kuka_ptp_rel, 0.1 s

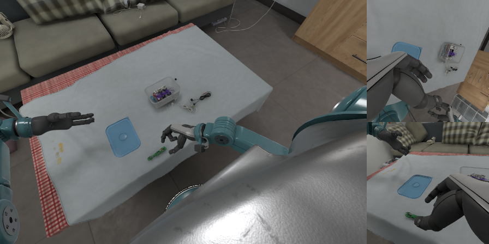R joints -3 25 -20 134 28 -47 40, 397 -66 118, -4 70 -71, 100 5 -1, 23, tips 15 20 124, 15 73 125, 6 44 74. L joints 70 18 -21 43 90 -98 60, 627 128 204, -41 -90 14, -26 26 93, 43, tips 15 -18 124, 21 -76 125, 4 -76 125. Torso joints 64. Camera 244 -35 617, 36 -25 -90, -56 -83 0

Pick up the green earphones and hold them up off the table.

R: PTP_REL {A1 -0.22, A2 0.05, A3 0.09, A4 0.71, A5 -0.40, A6 0.15, A7 -0.03}
L: PTP_REL {A1 -0.68, A2 0.15, A3 1.10, A4 2.69, A5 -0.40, A6 -0.35, A7 1.34}
L: GRIP(43.8)
SET_torso({t1 -9.1})
